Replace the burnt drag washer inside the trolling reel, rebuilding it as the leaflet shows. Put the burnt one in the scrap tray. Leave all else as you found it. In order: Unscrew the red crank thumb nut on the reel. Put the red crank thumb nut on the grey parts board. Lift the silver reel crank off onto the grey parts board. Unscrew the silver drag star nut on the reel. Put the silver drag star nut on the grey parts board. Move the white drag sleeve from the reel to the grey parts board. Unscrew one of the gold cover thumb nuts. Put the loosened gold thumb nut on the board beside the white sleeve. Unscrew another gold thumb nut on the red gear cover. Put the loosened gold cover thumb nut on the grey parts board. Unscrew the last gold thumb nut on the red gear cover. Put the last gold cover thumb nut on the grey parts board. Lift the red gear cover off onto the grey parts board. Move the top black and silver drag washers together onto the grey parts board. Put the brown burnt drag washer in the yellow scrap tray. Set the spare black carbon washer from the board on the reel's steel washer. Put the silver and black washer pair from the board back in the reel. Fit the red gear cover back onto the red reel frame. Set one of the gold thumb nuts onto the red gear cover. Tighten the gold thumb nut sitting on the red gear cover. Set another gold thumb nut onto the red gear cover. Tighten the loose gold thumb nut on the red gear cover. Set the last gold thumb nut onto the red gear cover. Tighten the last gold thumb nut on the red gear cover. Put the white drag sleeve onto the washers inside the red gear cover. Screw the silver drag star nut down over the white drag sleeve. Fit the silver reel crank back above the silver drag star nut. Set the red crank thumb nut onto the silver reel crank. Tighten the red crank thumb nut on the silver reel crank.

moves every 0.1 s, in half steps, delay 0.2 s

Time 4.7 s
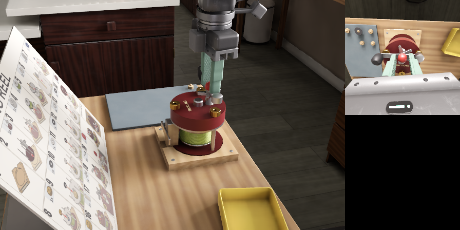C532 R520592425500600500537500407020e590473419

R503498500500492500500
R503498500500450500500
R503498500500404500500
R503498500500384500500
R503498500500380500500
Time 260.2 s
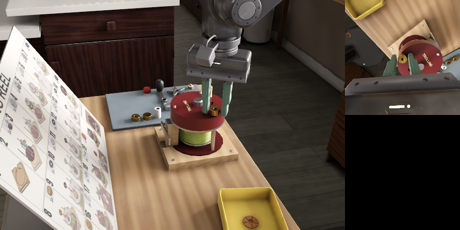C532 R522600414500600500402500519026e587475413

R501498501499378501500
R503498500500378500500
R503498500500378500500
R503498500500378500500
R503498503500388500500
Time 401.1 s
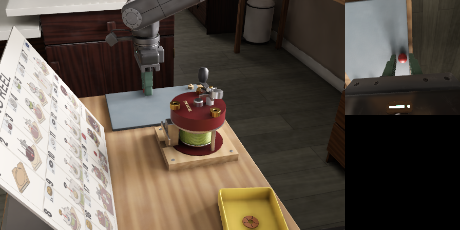C532 R483626482499600500475500597029e552514449

R501498499500500500471
hold
hold
hold
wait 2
R501492499
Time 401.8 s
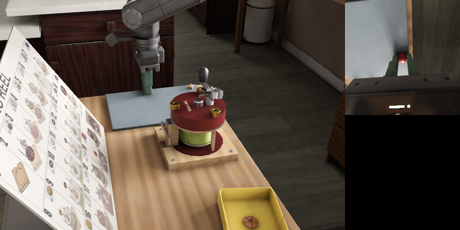C532 R483626482499600500475500597019e552514449

R501482499
R503458500500480500500
R505424497500444500500
R508396488500416500500
R514384478500402500500
R524388465501398499500
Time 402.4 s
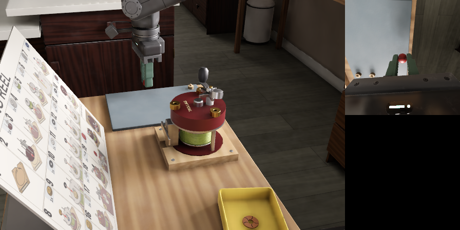C532 R484614482499600499450500587019e557506448

R534396450501396499500
R543412431500396500500
R552430418500396500500
R559454408500396500500
R564474402499396499500
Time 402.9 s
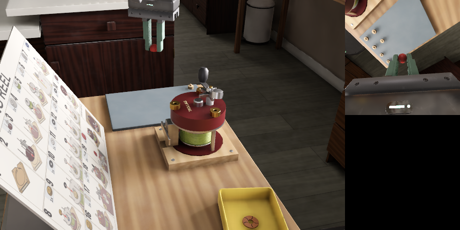C532 R492587469500600500400500510019e572486438

R567488399499396499500
R565496397500396500500
R565500397500396500500
R567500399499396499500
R559502413499410499500
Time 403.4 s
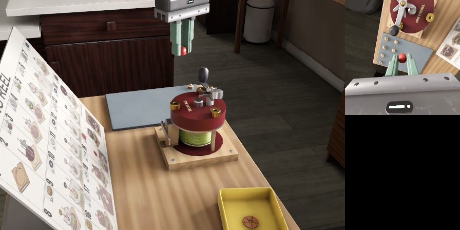C532 R507582445500600500428500430019e585476428

R543504434500432500500
R528504460500458500500
R512502484499482499500
R504500498
hold
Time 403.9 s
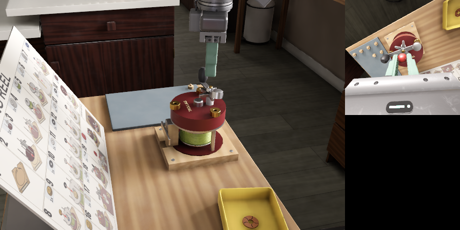C532 R520584424500600500493501400019e595470419

hold
hold
hold
R503498503
hold
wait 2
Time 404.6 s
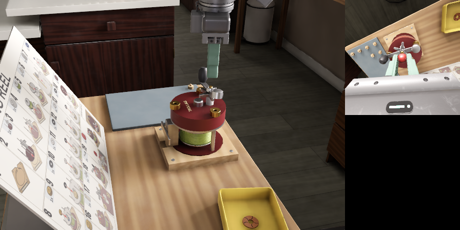C532 R520584425501600500494500400019e594470419

R501522501
R501542501
R501540501
R503520500500500503500
R503506500
hold
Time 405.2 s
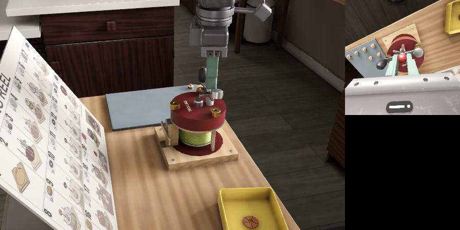C532 R520591425500600500493500400019e591472419

hold
hold
R503500500500550500500
R503500500500600500500
R503500500500620500500
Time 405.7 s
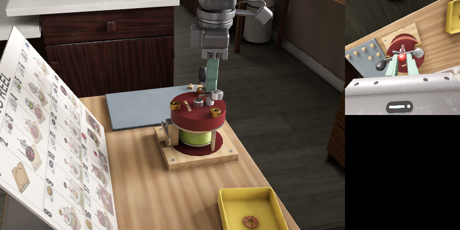C532 R520591425500600500480500402019e591472419

R503500500500620500500
R503500500500620500500
R503500500500622500500
R503500500500622500500
R503500500500622500500
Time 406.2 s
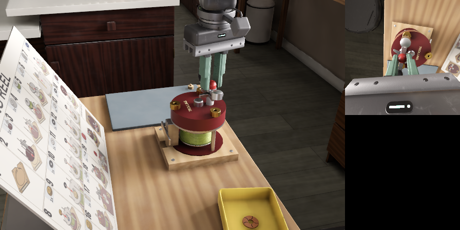C532 R520591425500600500403500475019e591472419

R503500500500622500500
R503500500500622500500
R501500501499622501500
R501500501499622501500
R501500501500622500500
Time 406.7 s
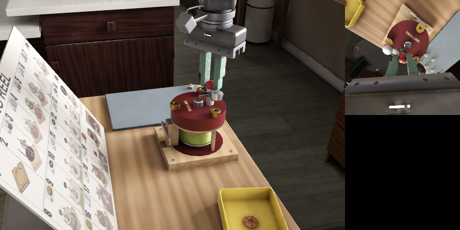C532 R520591425500600500435500576019e591472419

R501500501500622500500
R501500501500622500500
R501500501500622500500
R501500501500622500500
R501500501500622500500
